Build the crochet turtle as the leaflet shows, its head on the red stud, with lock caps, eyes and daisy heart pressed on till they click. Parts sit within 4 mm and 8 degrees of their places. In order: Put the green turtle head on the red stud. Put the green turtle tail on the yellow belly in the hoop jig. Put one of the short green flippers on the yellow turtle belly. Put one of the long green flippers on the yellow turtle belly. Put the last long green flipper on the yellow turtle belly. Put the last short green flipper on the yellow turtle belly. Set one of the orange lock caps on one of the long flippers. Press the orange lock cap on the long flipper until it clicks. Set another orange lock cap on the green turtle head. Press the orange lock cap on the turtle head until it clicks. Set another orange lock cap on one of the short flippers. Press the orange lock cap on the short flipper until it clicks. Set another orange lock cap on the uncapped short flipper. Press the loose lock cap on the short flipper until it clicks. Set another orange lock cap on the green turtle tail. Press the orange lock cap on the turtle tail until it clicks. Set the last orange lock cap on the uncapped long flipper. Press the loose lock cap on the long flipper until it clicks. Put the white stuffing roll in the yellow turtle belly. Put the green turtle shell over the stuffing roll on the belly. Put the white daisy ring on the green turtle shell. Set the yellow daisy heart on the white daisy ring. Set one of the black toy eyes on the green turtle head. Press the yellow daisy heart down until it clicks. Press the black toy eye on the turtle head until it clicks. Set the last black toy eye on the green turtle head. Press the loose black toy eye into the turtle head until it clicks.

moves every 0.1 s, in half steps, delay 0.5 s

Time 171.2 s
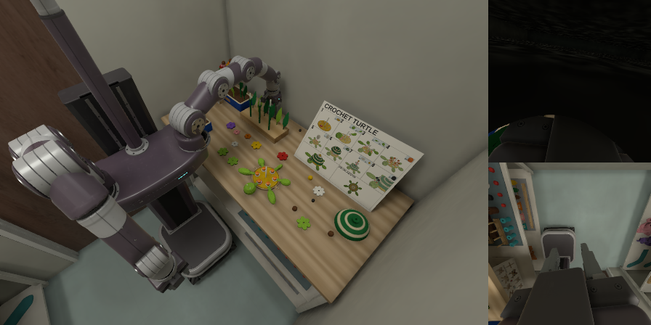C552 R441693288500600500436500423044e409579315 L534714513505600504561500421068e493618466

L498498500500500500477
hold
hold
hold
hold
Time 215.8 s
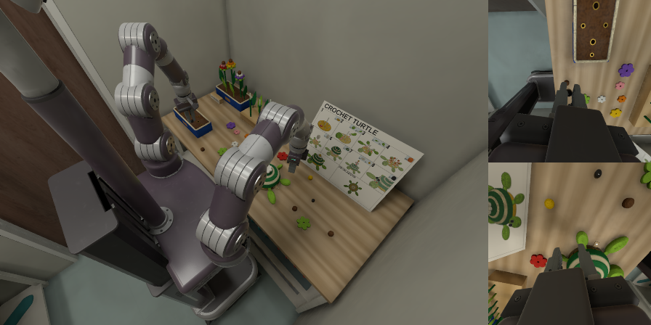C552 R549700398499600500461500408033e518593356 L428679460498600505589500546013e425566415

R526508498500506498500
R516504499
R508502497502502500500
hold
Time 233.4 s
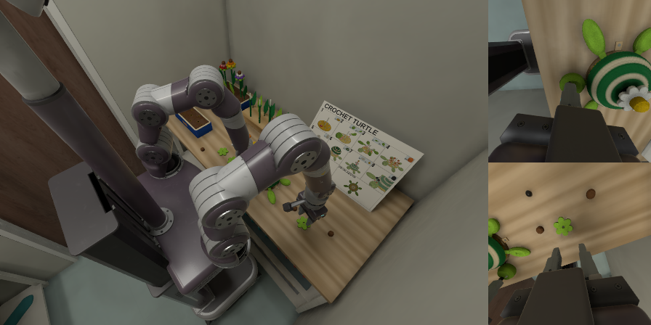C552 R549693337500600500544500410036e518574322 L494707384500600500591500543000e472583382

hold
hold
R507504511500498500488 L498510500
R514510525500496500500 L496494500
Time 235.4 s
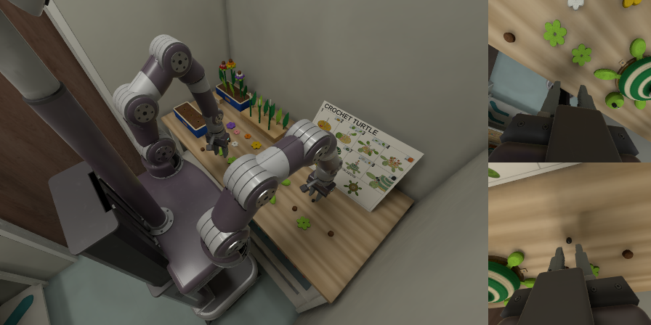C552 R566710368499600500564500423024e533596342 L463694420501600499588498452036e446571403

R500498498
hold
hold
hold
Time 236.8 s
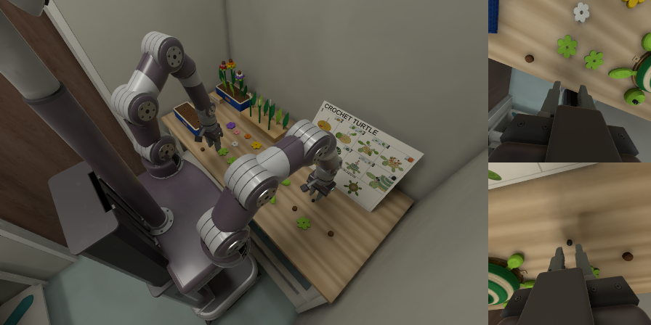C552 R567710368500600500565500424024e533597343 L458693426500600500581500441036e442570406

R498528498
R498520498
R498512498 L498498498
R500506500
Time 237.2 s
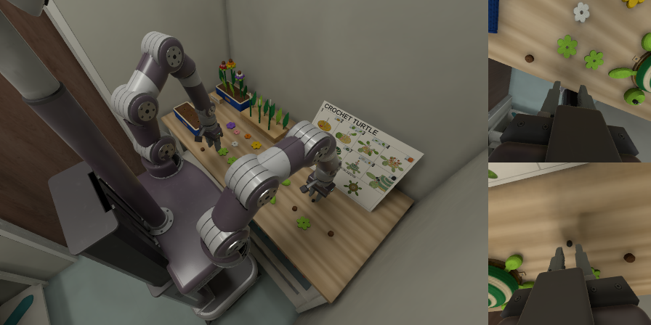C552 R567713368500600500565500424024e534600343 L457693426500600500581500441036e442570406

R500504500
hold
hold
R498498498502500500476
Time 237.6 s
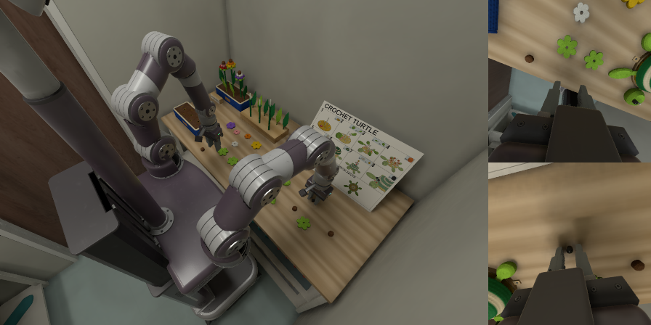C552 R567719367500600499565500424024e535603344 L458693426500600500581500441036e442570406

hold
hold
hold
hold
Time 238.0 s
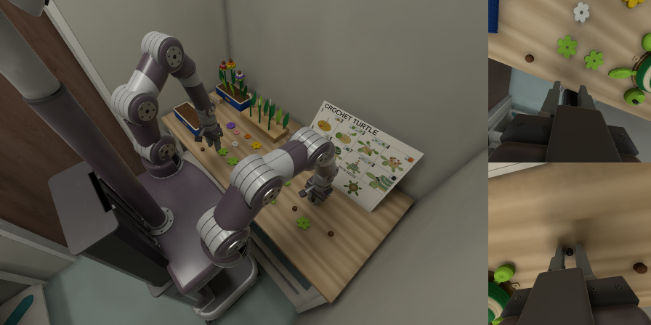C552 R567720368500600500565500424024e536604345 L457693426500600500581500441036e442570406

hold
R496486498
R492472499
R472468504500494500500
R449468510498484500500
R423470514498466500500
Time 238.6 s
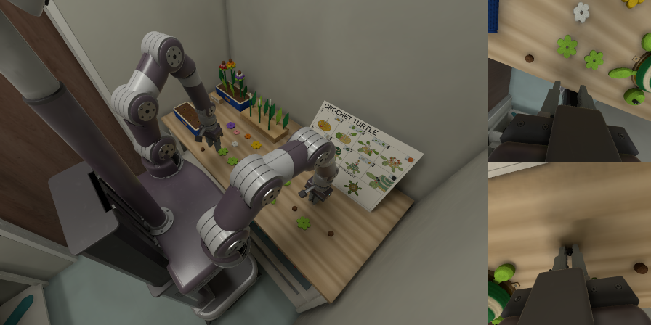C552 R567720368500600500565500424013e536604344 L457693426500600500581500441036e442570406

R407474516500448500500
R399478518500434502500
R397480519500426502500
R397482519500420502500
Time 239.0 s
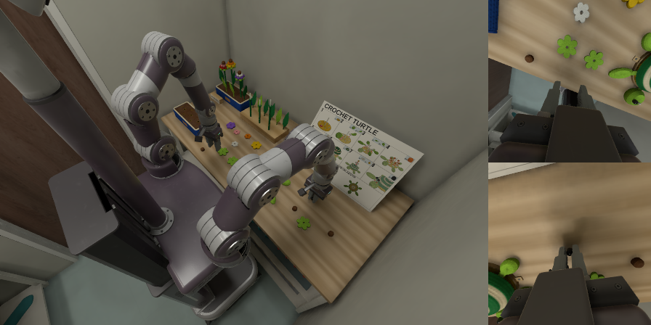C552 R564716368500600501566500425013e533600344 L458693426500600500581500441036e442570406

R397484521500418502500
R397484521500418502500
R399484518500422500500
R403486516500428500500
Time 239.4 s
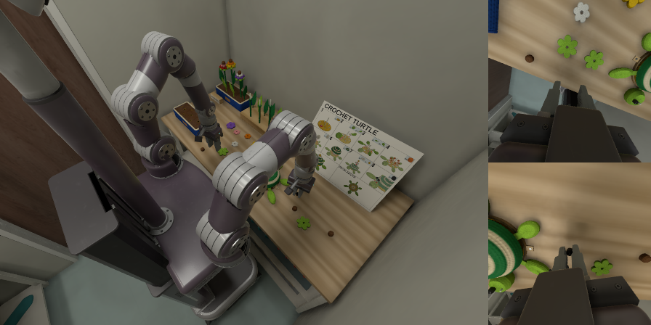C552 R546710371501600500588499452013e522591347 L457693426500600500581500441036e442570406

R411488515500438502500
R423490514500452502500
R439492511500464502500
R454496508500476502500
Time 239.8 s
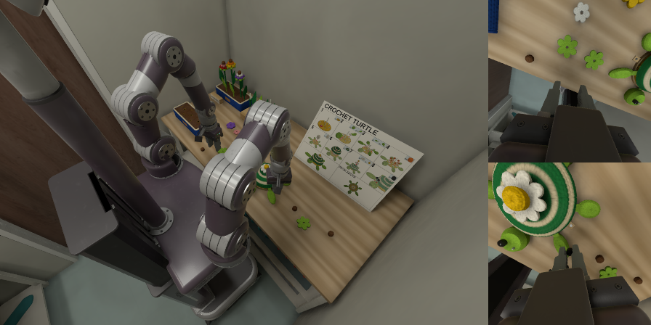C552 R522706376501600500598499517013e505585350 L457693426500600500581500441036e442570406

R468496505500486502500
R480496502500492502500
R490498499500496500500
R496498498500498500500
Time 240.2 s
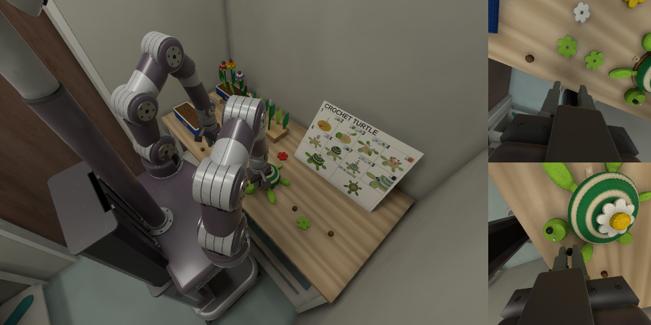C552 R504704379501600500583499556013e495582351 L457693426500600500581500441036e443570406

hold
hold
hold
R500500498
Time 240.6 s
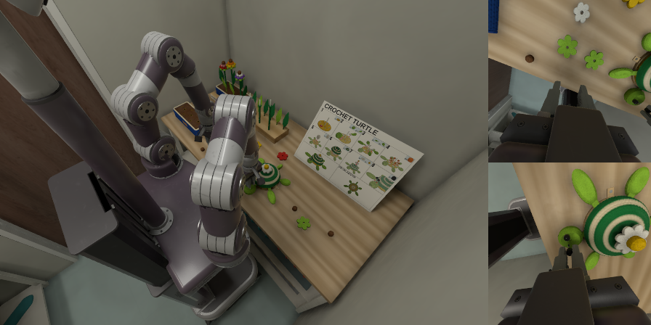C552 R498703380500600500577500564013e492582352 L457693426500600500581500441036e442570406

hold
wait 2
R502508496
R503518494
R503522494
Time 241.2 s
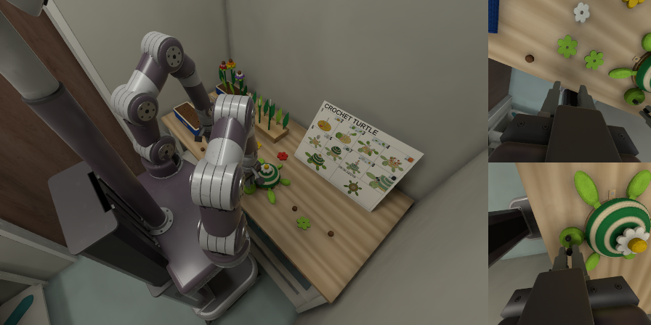C552 R498703380500600500577500564013e492582352 L457693426500600500581500441036e442570406

R502518496
R502512496
R500508496
R500506498
R500504498
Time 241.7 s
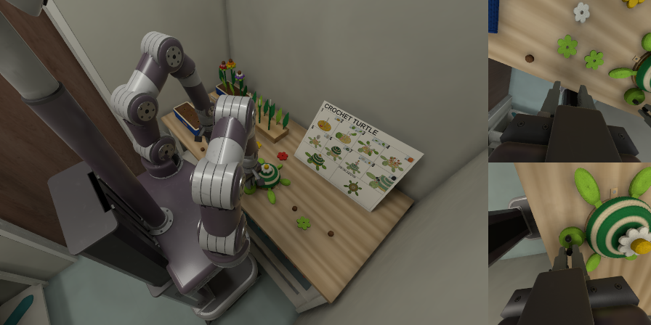C552 R498706380500600500577500564013e493584353 L457693426500600500581500441036e442570406

R500504498
hold
hold
hold
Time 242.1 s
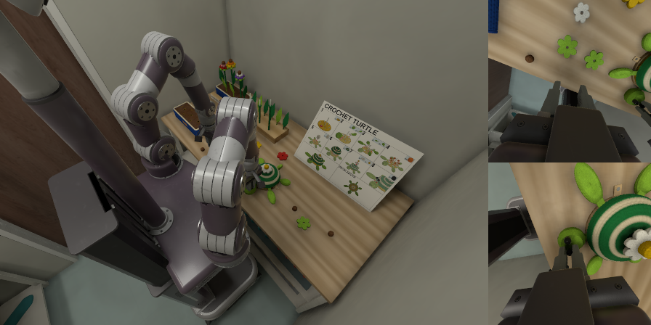C552 R499709379500600500577500564013e493586354 L457693426500600500581500441036e442570406

hold
hold
hold
R500500498500500500510
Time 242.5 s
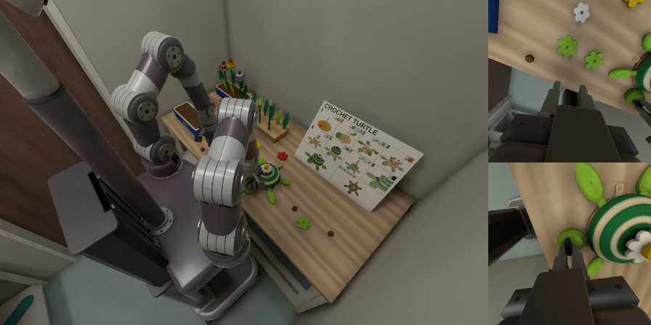C552 R499710380500600500577500564013e493587355 L457693426500600500581500441036e442570406

R500500498500500500507
hold
hold
R498492498
R498480498
R500478496
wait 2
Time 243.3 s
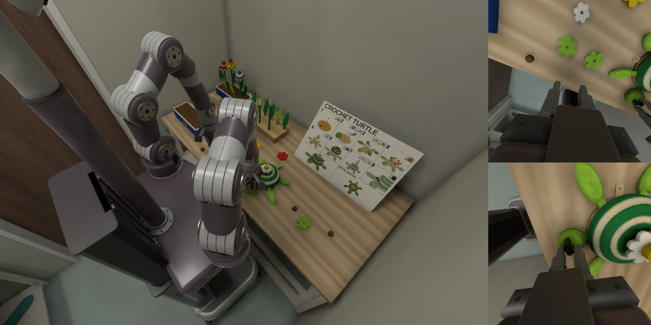C552 R499710380500600500577500564020e493587355 L457693426500600500581500441036e442570406

R500498500500500500480
hold
hold
hold
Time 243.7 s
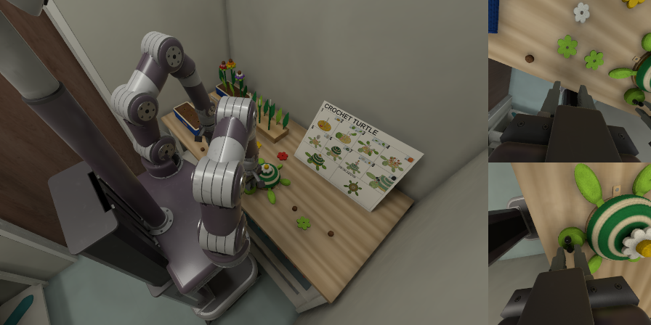C552 R499707379500600500577500564020e493584353 L457693426500600500581500441036e442570406

R500500498
R500506498
R500512498
R500514498
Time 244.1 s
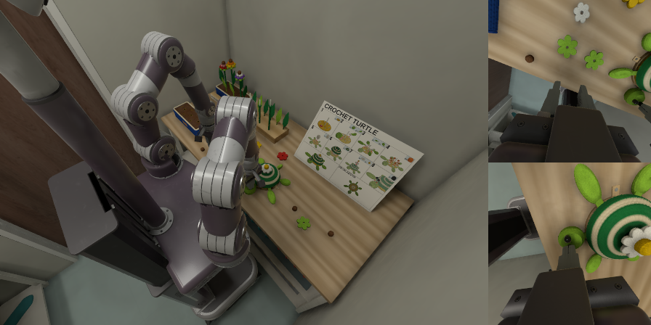C552 R499706380500600500577500564000e493584353 L457693426500600500581500441036e442570406

R500516498
R500520498
R500522498
R500524498
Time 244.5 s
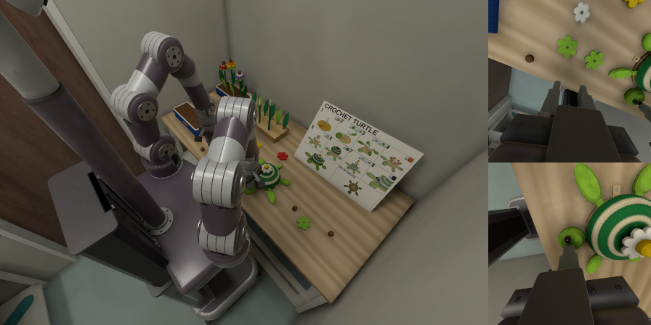C552 R499708380500600500577500564000e493585354 L457693426500600500581500441036e442570406

hold
hold
R500508498
R500494498
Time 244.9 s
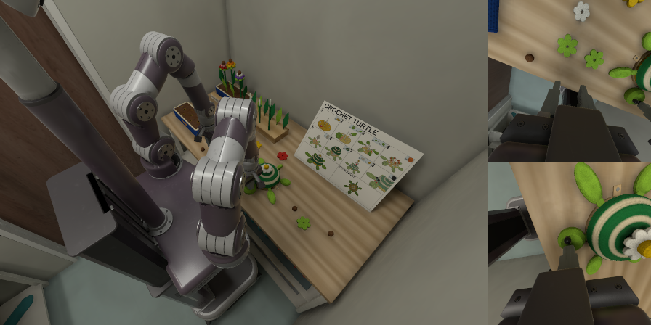C552 R499708380500600500577500564000e493586354 L457693426500600500581500441036e443570406

R498474498
R496450500
R492432505
R489420511
R487416513
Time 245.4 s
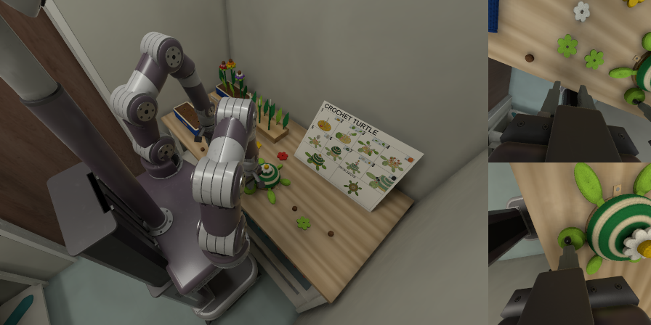C552 R499708380500600500577500564000e493585354 L457693426500600500581500441036e442570406

R487416515500500500540
R487428513500500500540
R489440511498500502532
R493456507
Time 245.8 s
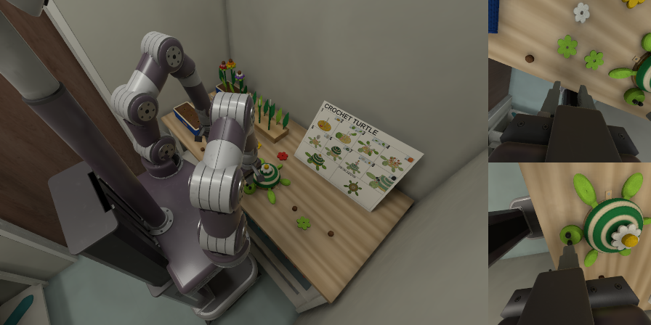C552 R497694381500600500577500564000e491576347 L457693426500600500581500441036e442570406

R494470504500500500500
R496482502
R498490500
hold
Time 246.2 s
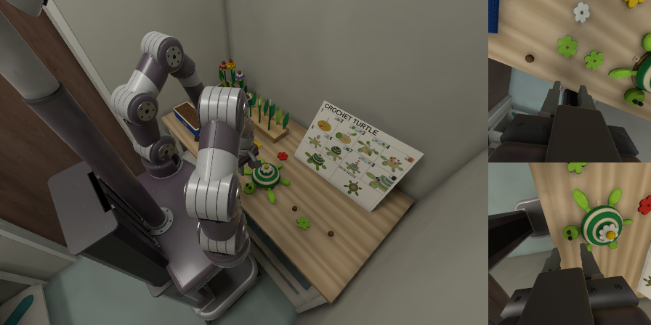C552 R495680384500600500577499564050e488570341 L457693426500600500581500441036e442570406

R500498498
hold
hold
hold
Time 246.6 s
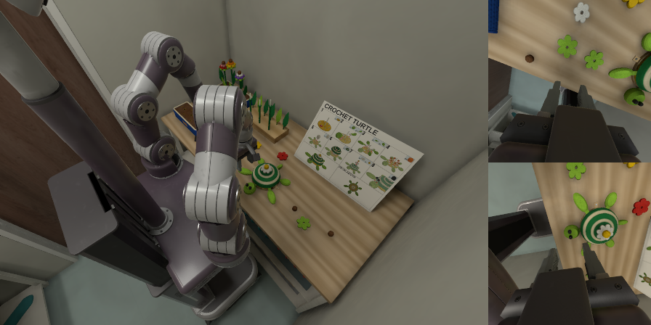C552 R494675385500600500577500564049e487567337 L457693426500600500581500441036e442570406

hold
hold
hold
hold
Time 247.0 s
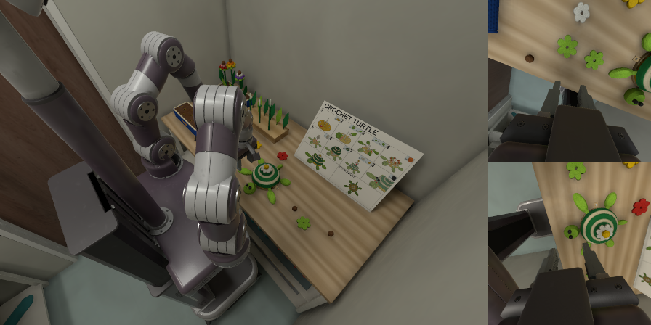C552 R494674385500600500577500564049e487567337 L457693426500600500581500441036e442570406

hold
hold
hold
hold
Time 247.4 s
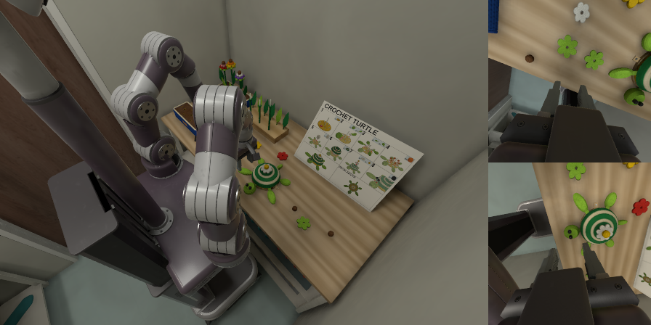C552 R494674385500600500577500564049e487567337 L457693426500600500581500441036e442570406

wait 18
R500498498
done
